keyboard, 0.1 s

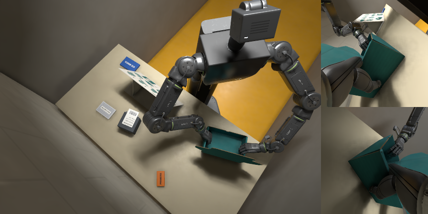R 217 1238 217, -14 90 -40, 96 2 -29, 3, tips 12 33 103, 18 49 105, 5 49 104, -11 50 101, -23 49 91. L 450 1236 146, -34 89 -30, 93 27 -27, 7, tips 13 -30 104, 18 -49 105, 3 -51 105, -11 -53 102, -22 -57 92. Base. Camera 1264, -5 94 35, 100 6 0

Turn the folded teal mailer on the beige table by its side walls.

R> r1 s1 x3 L> r1 x7
